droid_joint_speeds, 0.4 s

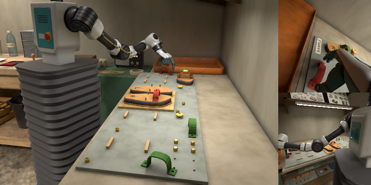R joints 51 -2 49 -38 -93 82, 617 -313 56, 0 0 -100, 10 -99 0, 77, tips 15 1 124, 24 93 126, 7 92 125, -10 40 66, -22 39 60. Torso joints 349. Base. Camera -787 -1078 429, 77 55 -33, 58 -82 -1

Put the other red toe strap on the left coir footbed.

[-0.02, 0.00, -0.08, 0.00, 0.07, 0.06, 0.20, 0.000, 0.000, 0.000, 0.000, 0.000, 0.000, 0.000, 0.000, 0.000, 0.000, 0.000, 0.000, 0.000, 0.000, 0.000, 0.000, 0.000, 0.000, 0.000]
